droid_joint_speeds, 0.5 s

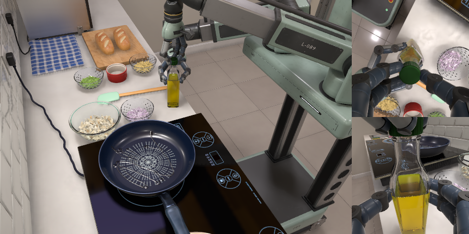R joints 28 76 28 75 -88 -14, 537 -160 116, 42 87 -25, 90 -43 0, 40, tips 0 -29 144, 12 28 146, -12 28 146. L joints -34 106 192 0 -106 -120, 539 -158 209, 0 0 -100, 89 45 0, 20, tips 0 20 145, 12 -18 146, -12 -16 145. Torso joints 688. Camera 896 707 791, -29 -67 -68, -92 38 1

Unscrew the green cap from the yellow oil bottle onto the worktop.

[0.00, 0.00, 0.000, 0.00, 0.00, 0.00, 0.80, 0.000, 0.000, 0.000, 0.000, 0.000, 0.000, 0.000, 0.000, 0.000, 0.00, 0.00, 0.002, -0.01, 0.00, 0.29, 0.96, 0.000, 0.000, 0.000, 0.000, 0.000, 0.000, 0.000, 0.000, 0.000, 0.000]
